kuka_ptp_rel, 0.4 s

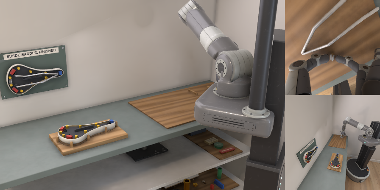R joints 38 65 -50 95 46 61 31, 222 -553 22, 0 0 -100, -95 -30 0, 17, tips 0 -21 158, 30 124 157, 0 19 160, -30 124 157. Torso joints 862. Base. Camera -241 1350 803, 42 -83 -37, -89 -46 -1

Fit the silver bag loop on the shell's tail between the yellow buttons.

PTP_REL {A1 0.03, A2 0.14, A3 0.08, A4 -0.05, A5 0.13, A6 -0.09, A7 0.00}
GRIP(7.7)
SET_thumb({thumb_x 0.0, thumb_y 4.8, thumb_z 0.0})
SET_middle({middle_x 0.0, middle_y -4.7, middle_z 0.1})
